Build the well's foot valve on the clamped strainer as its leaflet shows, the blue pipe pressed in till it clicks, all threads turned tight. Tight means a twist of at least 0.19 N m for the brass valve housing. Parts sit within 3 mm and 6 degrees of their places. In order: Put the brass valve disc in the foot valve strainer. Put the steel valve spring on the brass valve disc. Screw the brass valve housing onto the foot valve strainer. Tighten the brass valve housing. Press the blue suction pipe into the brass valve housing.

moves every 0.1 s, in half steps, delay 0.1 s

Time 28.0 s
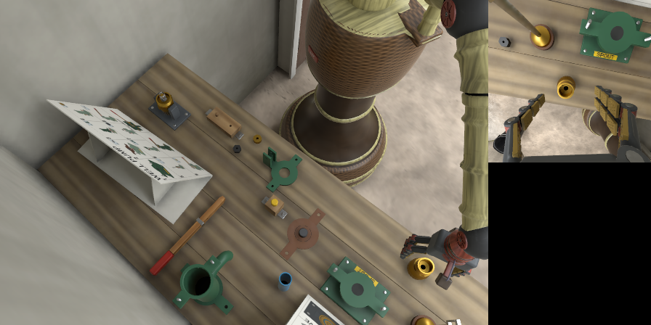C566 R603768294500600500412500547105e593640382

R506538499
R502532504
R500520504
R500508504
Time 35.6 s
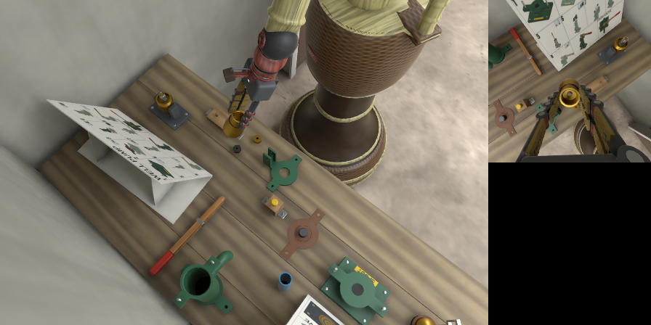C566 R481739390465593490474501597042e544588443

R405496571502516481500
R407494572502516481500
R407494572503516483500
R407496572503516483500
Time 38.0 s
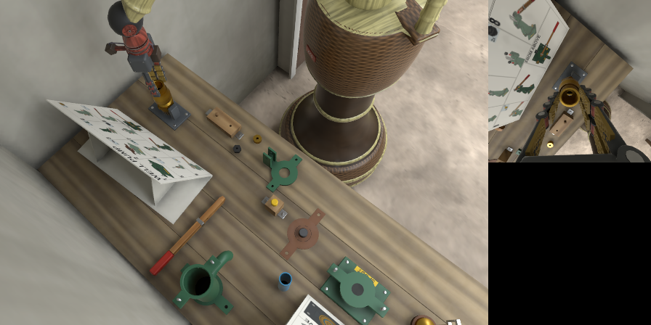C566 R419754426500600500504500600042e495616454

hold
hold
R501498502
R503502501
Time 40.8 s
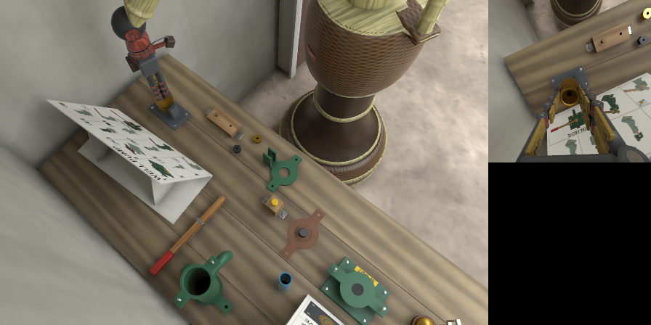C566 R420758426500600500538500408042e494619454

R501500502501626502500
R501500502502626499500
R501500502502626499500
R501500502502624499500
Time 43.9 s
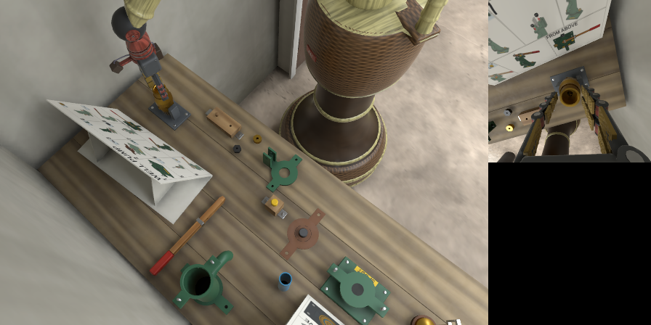C566 R420758426500600500446500584053e494619454

R502500504500446500500
R501502502500402500500
R501500502498378501500
R501498502498374501500
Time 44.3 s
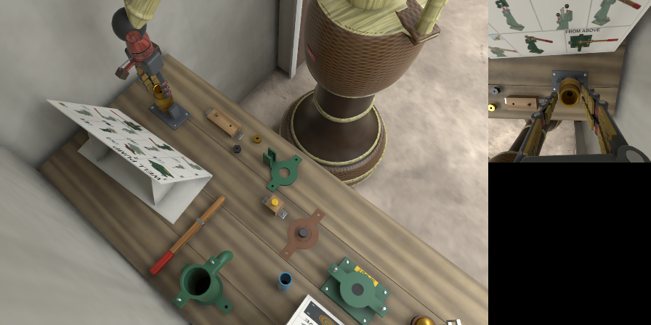C566 R420759426500600500414500552053e494620454

R501496502498374501500
R501496502500374500500
R501496502500372500500
R503496503500372500500
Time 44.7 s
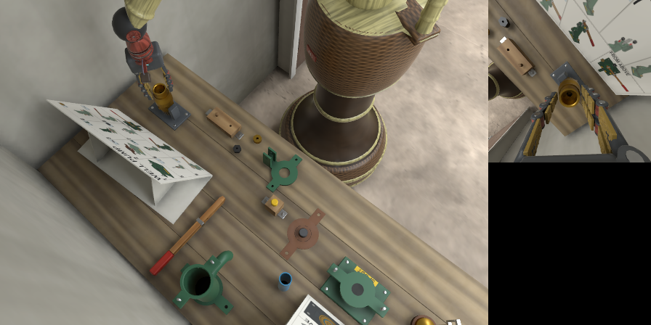C566 R419759426500600500406500467053e494620454

R503498503500374500500
R503496501499374498500
R501496502499374498500
R501496502500372500500
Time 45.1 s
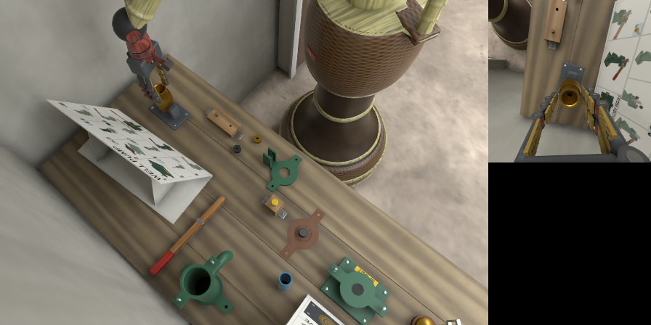C566 R420759426500600500467500406053e494620454

R502498504498372501500
R503496501498374501500
R502496504500374500500
R501496502500374500500
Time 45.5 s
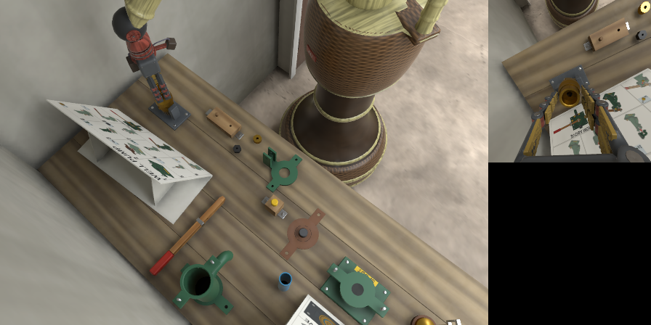C566 R420759426500600500552500415053e494620454

R501496502500372500500
R501496502500374500500
R501496502500374500500
R503496501498374501500
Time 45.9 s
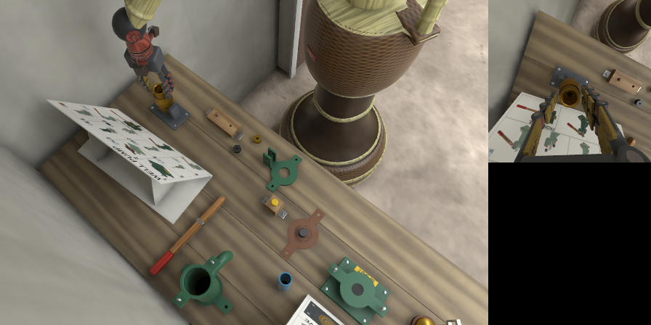C566 R420759426500600500599500487053e494620454

R503496501497372499500
R501496502500372500500
R501498502500374500500
R503498501500374500500
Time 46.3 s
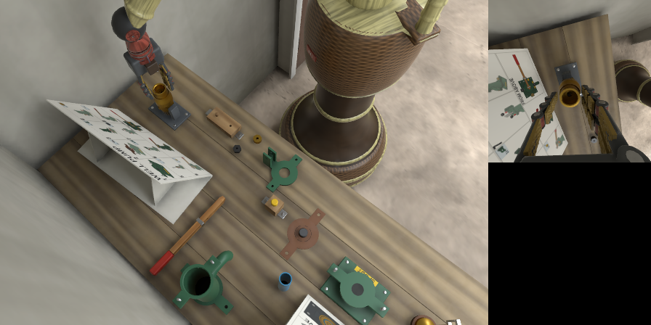C566 R419759426500600500572500569053e495620454

R503496503500374500500
R503496503498384501500
R503496503497426499500
R501496502
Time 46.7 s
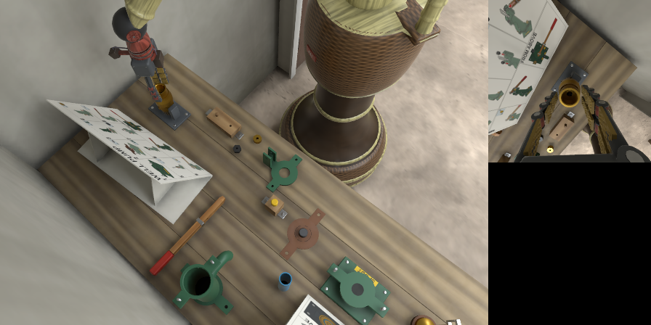C566 R420759426500600500498500600053e495620454

R501496502500496500500
R501498502
R503498501500500500460
R501496502500502500460
R501496502500502500460
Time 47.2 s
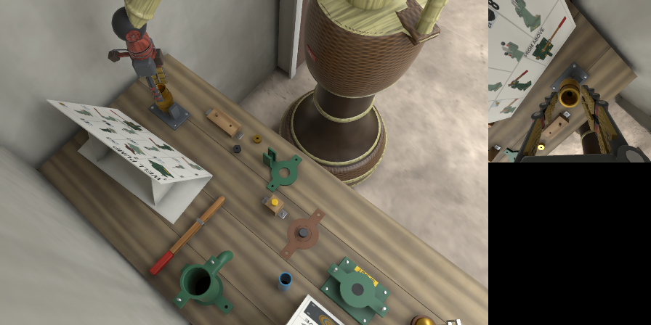C566 R420759426500600500493500600053e495620454

hold
hold
hold
R503496501500500500460
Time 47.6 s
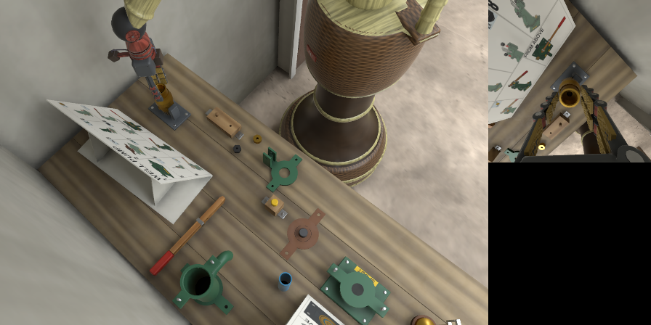C566 R420759426500600500494500600046e495621454

R503496501500500500490
R503496501500500500490
R503496503500500500490
hold
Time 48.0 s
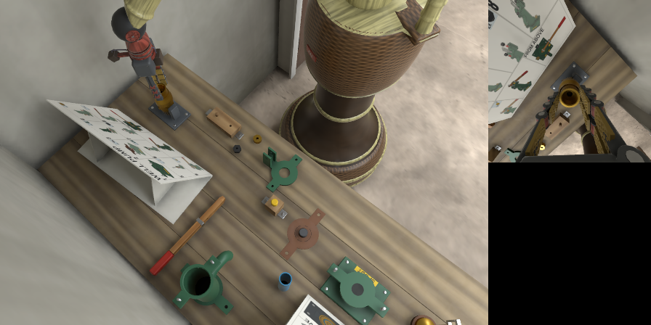C566 R420759426500600500494500600042e495620454

R503496503500528500500
R503496501500572500500
R503496501500606500500
R503496501500618500500
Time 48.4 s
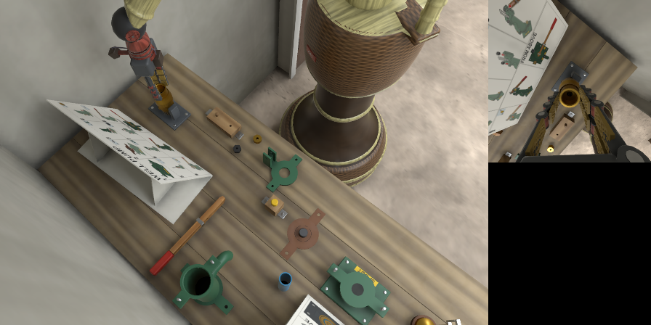C566 R420759426500600500515500599042e495620454

R503498501500618500500
R503498501502618499500
R503498501502618499500
R503498501502618499500
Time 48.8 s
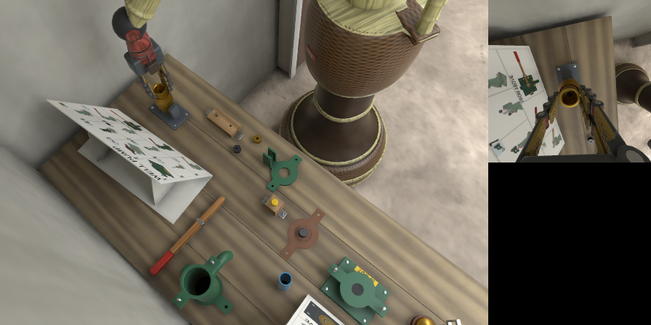C566 R420759426500600499583500556042e495620454

R503498501500618500500
R503498501500618500500
R501498502500618500500
R501498502500618500500
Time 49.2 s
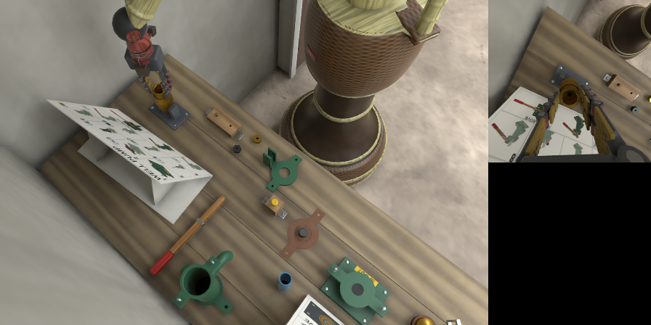C566 R420759426500600500597500477042e495621454

R501498502500618500500
R501498502500618500500
R501498502500618500500
R501498502500618500500
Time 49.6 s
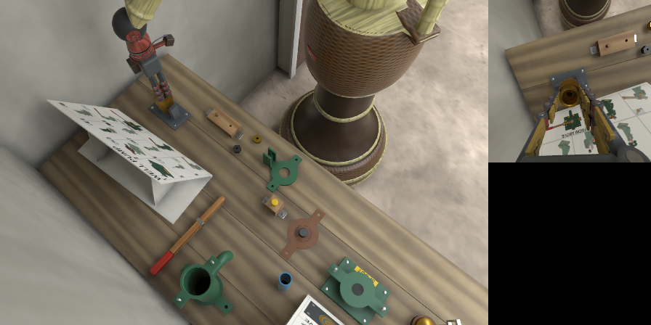C566 R420759426500600500549500413042e495621454

R501498502500618500500
R501498502501618502500
R501498502503618501500
R501498502502618499500
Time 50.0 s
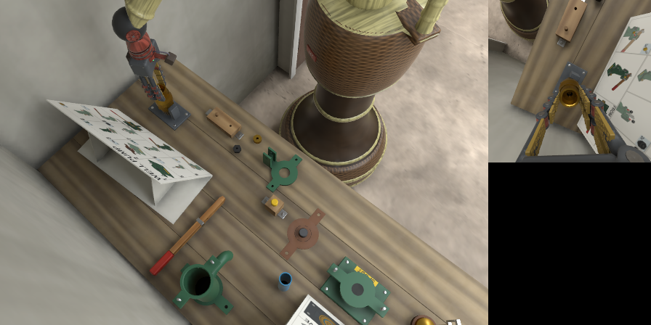C566 R420759426500600499469500405042e495621454

R501498502500618500500
R501498502500618500500
R501498502502618499500
R501498502502618499500
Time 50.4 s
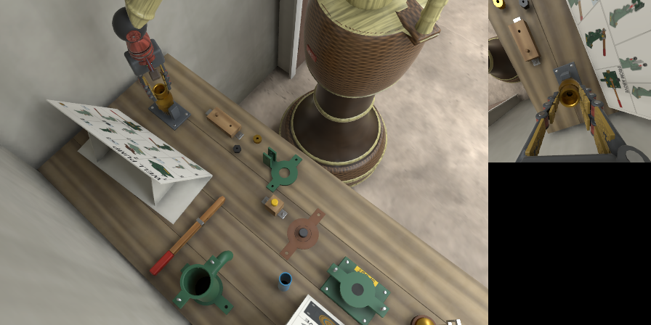C566 R420759426500600499409500458042e495621454

R501498502502618499500
R501498502500618500500
R501498502500618500500
R501498502500618500500
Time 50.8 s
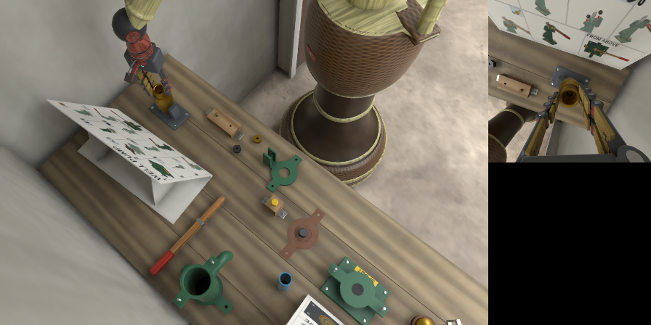C566 R420759426500600500408500538042e495621454

R501498502500590500500
R501498502500546500500
Re486498493
Re486498493
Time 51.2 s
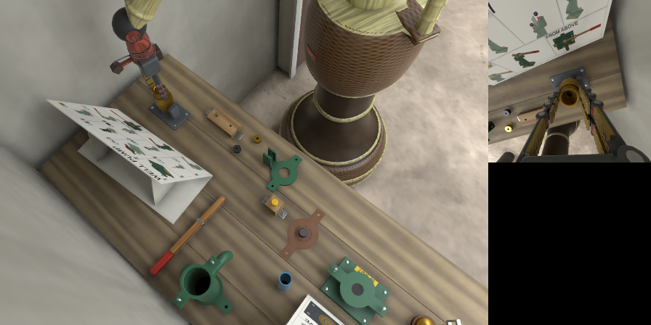C566 R420759426500600500446501584042e495622454

Re486498493
hold
hold
R501498502500500500511
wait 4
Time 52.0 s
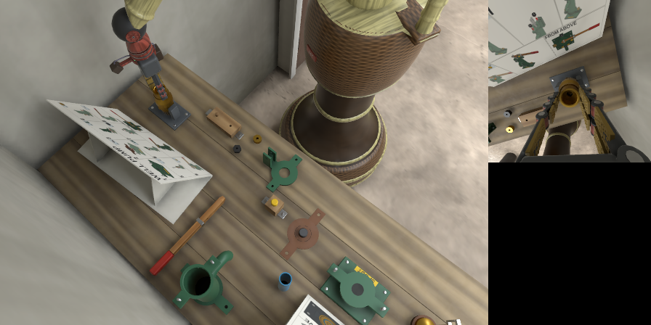C566 R420759426500600500447501585043e495622454

R503496503
hold
hold
R503496501500488500500
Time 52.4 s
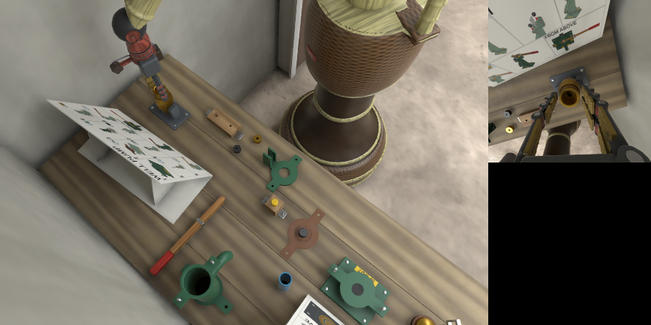C566 R420759426500600500447500585053e495621454

R501498502500446500500
R501498502500402500500
R501496502500378500500
R503496501498372501500
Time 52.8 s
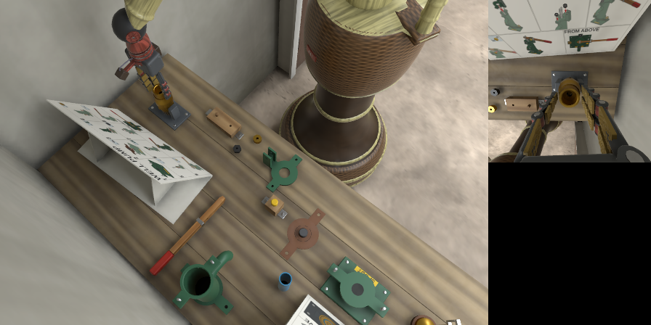C566 R420759426500600500415500553053e495622454

R503496503498372501500
R503498503500374500500
R501496502500374500500
R501496502499374498500
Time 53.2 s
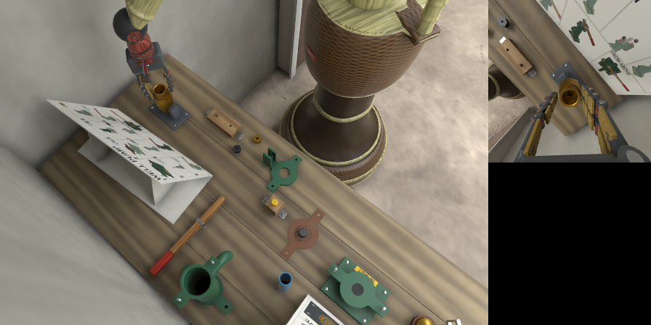C566 R420759426500600500405500467053e495621454

R502496504499372498500
R502496504500372500500
R503496501498374501500
R503496501498374501500
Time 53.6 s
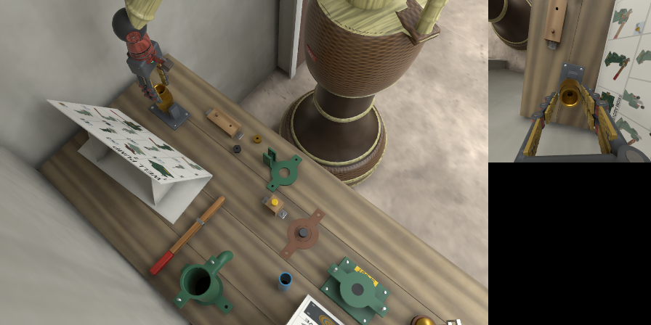C566 R420759426500600500466500406053e495622454

R501496502500374500500
R502496504500372500500
R503496501500372500500
R503496501500374500500
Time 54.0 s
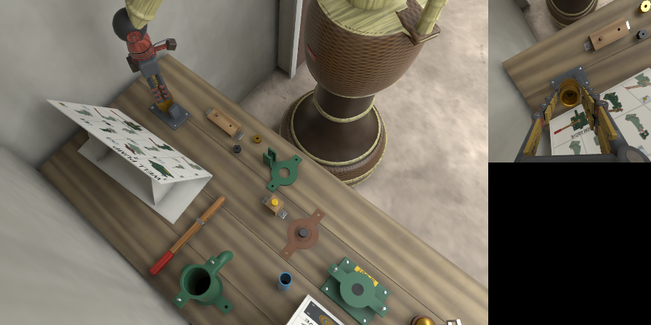C566 R420759426500600500552500415053e495622454

R501496502500374500500
R502496504499374498500
R502496504499374498500
R501496502498374501500
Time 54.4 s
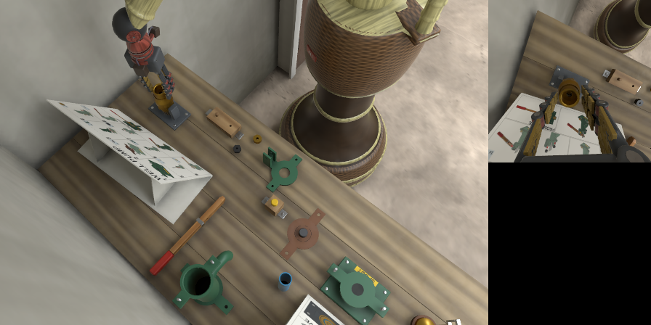C566 R420759426501600500599499486053e495622454

R501496502498372501500
R503496501498372501500
R503498501500374500500
R503498501500374500500
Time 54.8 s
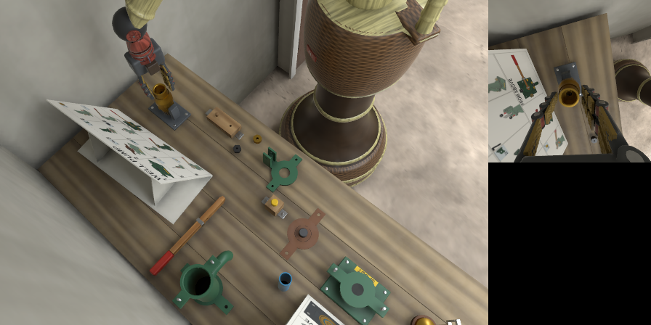C566 R420759426500600500573500568053e496622455

R501496502500374500500
R501496502498384501500
R501496502498426501500
hold
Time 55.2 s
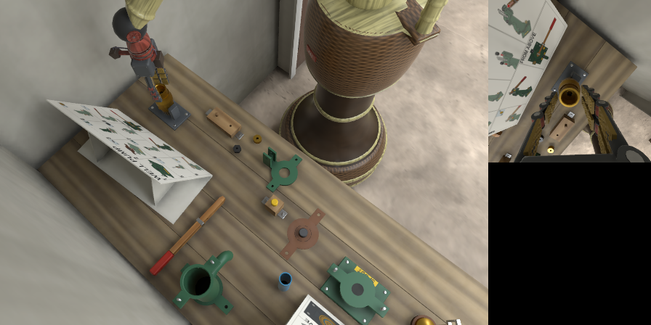C566 R420759426500600500499500600053e496622454

hold
R503496501500500500460
R503496501500500500460
R503496501500500500460
hold
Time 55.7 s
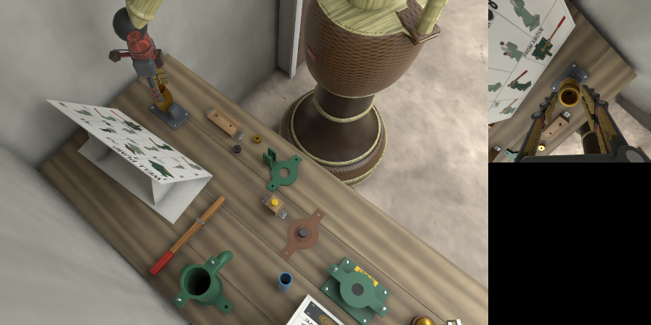C566 R420759426500600500494500600052e496622454

R502496504500500500460
R502496504500500500460
R502496504500500500490
R502496504500500500490
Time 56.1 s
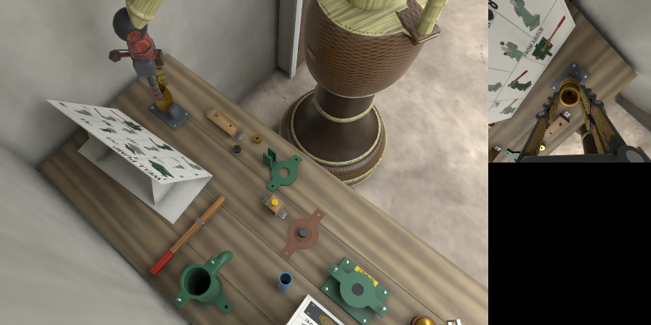C566 R420759426500600500494500600042e496622454

R502496504500502500490
R502496504500532500500
R502498504500578500500
R502498504500614500500
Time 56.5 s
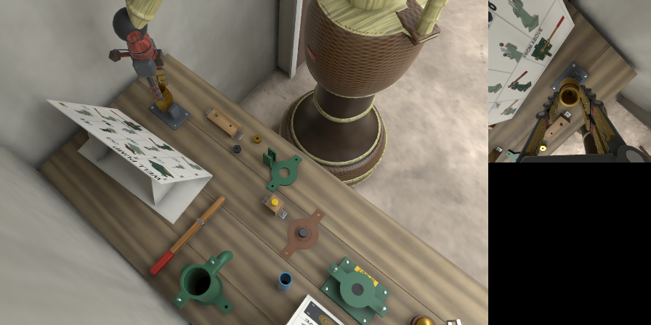C566 R420759426500600500501500600042e496621454

R502498504500626500500
R502498504500628500500
R503498505500628500500
R503498505502628499500
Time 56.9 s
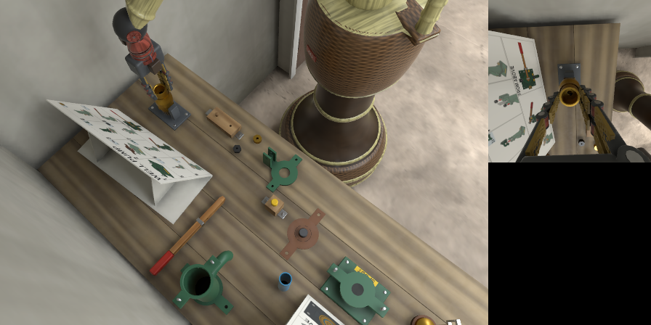C566 R420759426500600500574500567042e496622454

R503498505502628499500
R504498505502628499500
R504498505500628500500
R505498506500628500500
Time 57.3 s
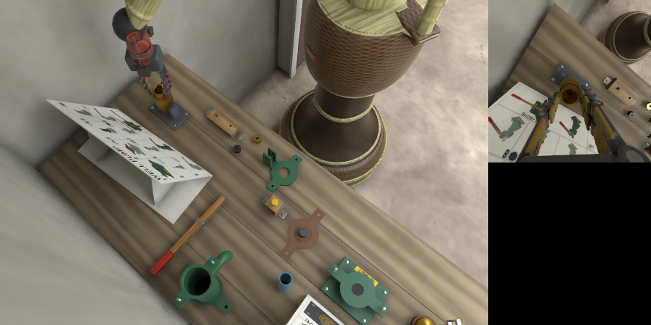C566 R420759426500600500599500485042e496622454

R505498506502630499500
R506498504502630499500
R506498504502628499500
R506498504500628500500
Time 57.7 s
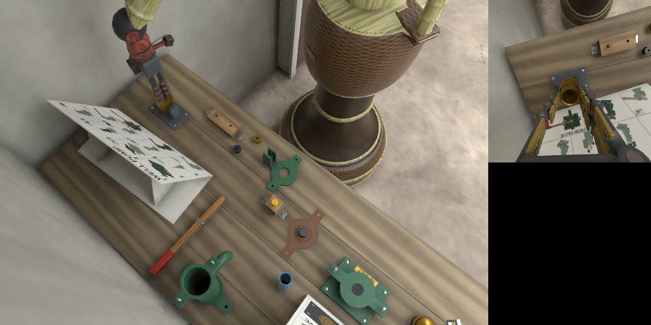C566 R419759426500600500551500414042e496622455

R506498504500628500500
R506498504502628499500
R505498502501628497500
R505498502499628498500
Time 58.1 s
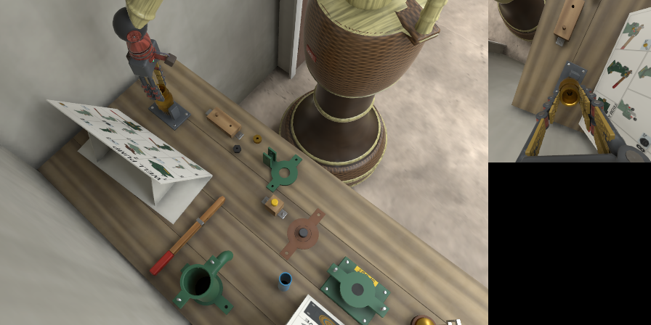C566 R419759426499600500465500406042e496622455

R505498502500628500500
R504498500502628499500
R504498500502628499500
R504498500500628500500
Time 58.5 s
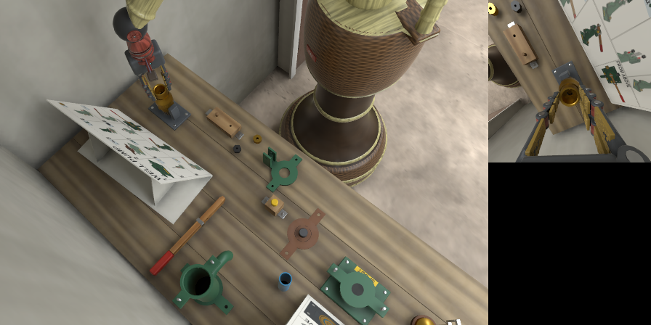C566 R420759426500600500405500468042e496622455

R503498501500628500500
R503498501500628500500
R503498501500628500500
R503498501500596500500
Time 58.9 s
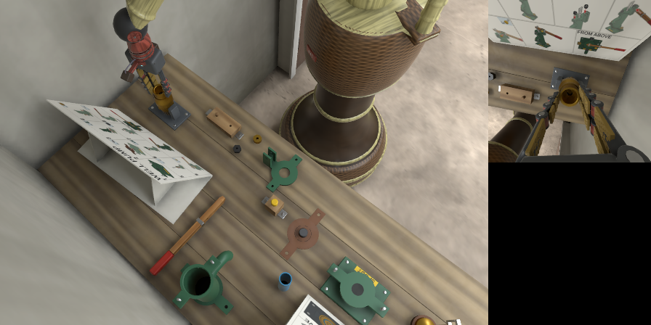C566 R420759426500600500416500553042e496622455

R501498502500548500500
hold
hold
R501498502500500500512
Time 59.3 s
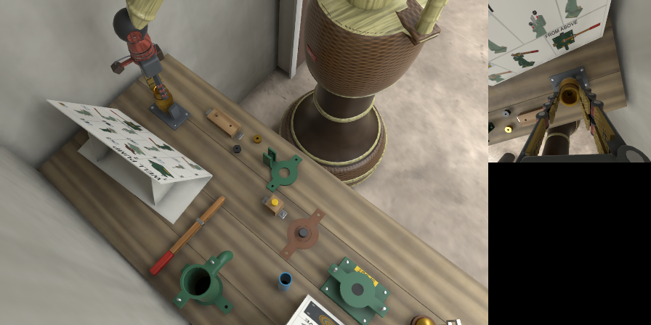C566 R420759426500600500446500584042e496622455

hold
hold
hold
hold
hold
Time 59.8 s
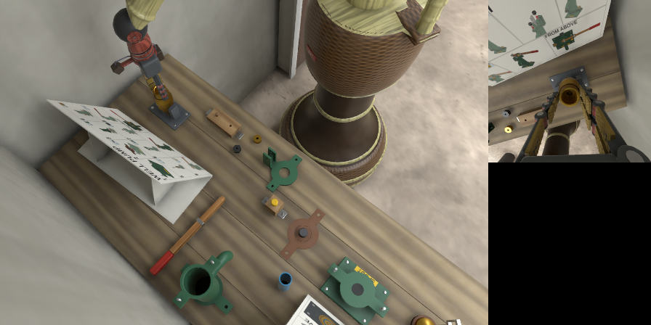C566 R420760426500600500446500584048e496623454

hold
R503496503500470500500
R503496501500422500500
R501496502500386500500
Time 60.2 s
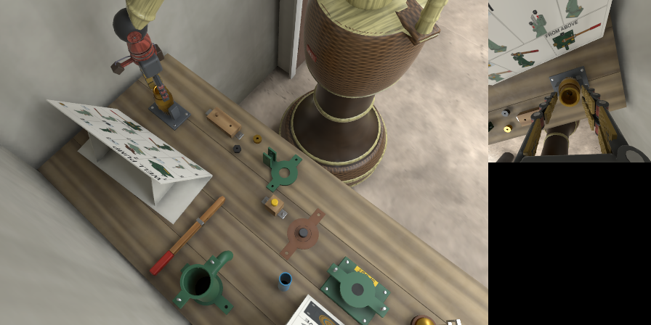C566 R420760426500600500441500581054e496623454

R501496502497374499500
R502496504499372498500
R502496504500372500500
R503496501498374501500
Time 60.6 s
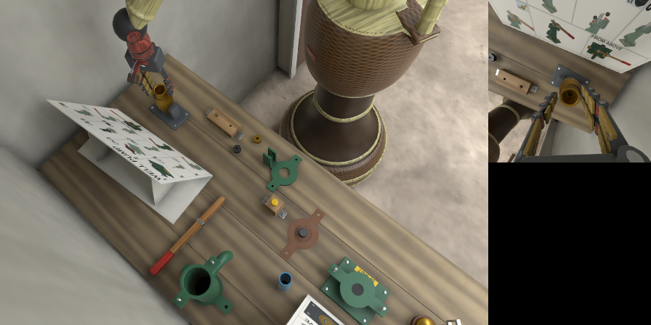C566 R420760426500600500401500510054e496623455

R503496501498374501500
R501496502500374500500
R501496502500372500500
R501498502499372498500
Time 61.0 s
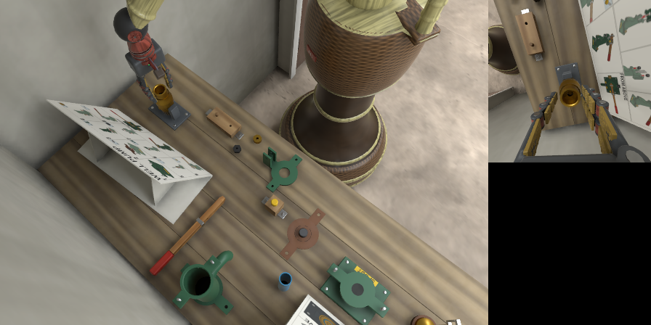C566 R420759426500600500429500429054e496622455

R503498503499374498500
R502496504500374500500
R501496502498374501500
R501496502498372501500
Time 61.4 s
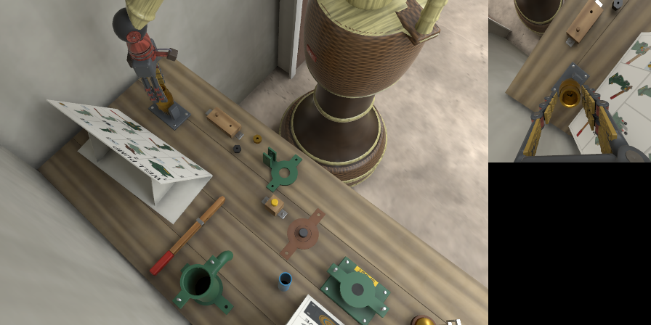C566 R420760426501600500510500401054e496623455

R503496501500372500500
R503496501500374500500
R501496502500374500500
R501498502498374501500
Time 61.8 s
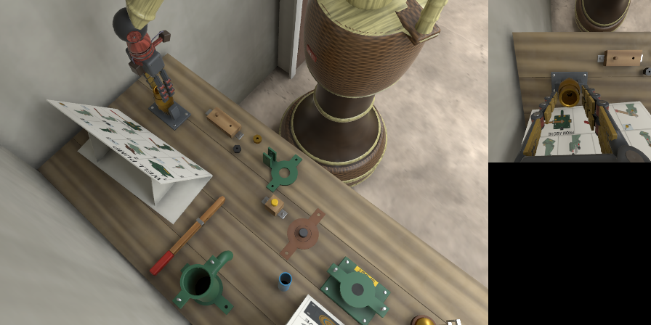C566 R420759426500600500584500446054e496623455

R501496502498372501500
R503496501500374500500
R502496504500374500500
R503498501500374500500
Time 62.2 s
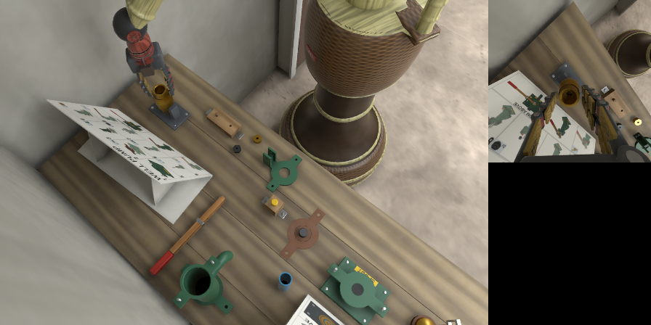C566 R420759426500600500595500531054e496623455

R501496502498372501500
R503496501498372501500
R502496504500374500500
R503498503500404500500
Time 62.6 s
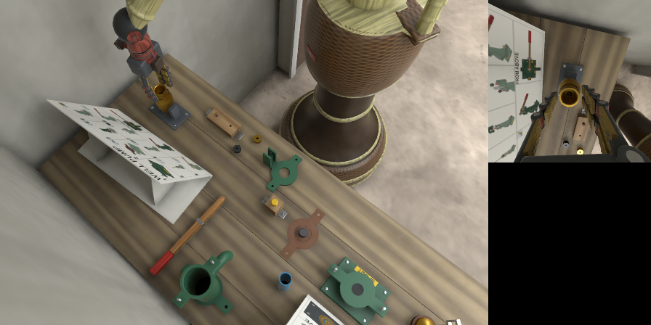C566 R420759426500600500536500593054e496623455

R501496502500452500500
hold
hold
hold
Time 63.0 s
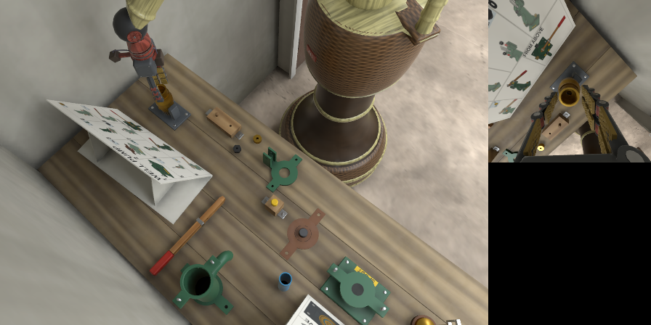C566 R420759426500600500493500600054e496623455

R503498501500500500460
R503498501500500500460
R503496501500500500460
R501496502
hold
R501498502500500500460
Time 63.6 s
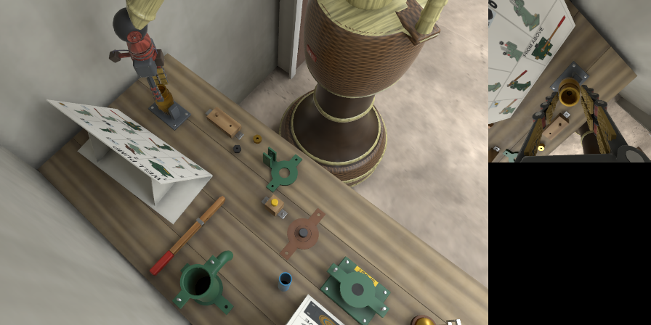C566 R420759426500600500493500600047e496623455

R502496504500500500460
R502496504500500500490
R502496504500500500490
R502496504500500500490
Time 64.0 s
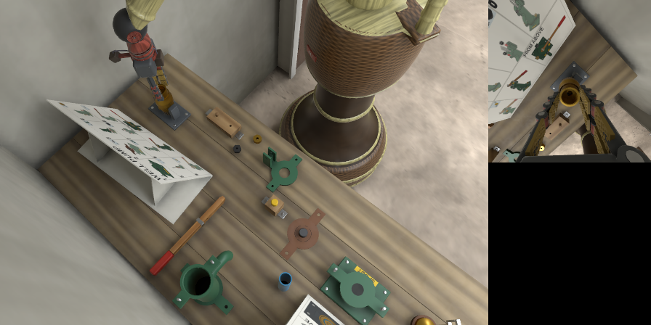C566 R420759426500600500493500600042e496623455

R502496504500510500500
R502496504500546500500
R502496504500582500500
R502496504500602500500
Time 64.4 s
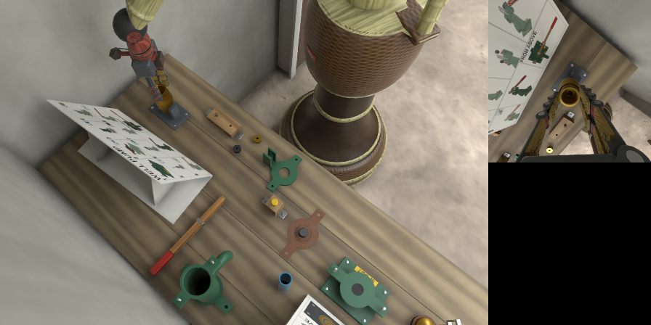C566 R420759426500600500513500599042e496623455

R502496504500606500500
R502496504500606500500
R503496505500602500500
R503496505500580500500
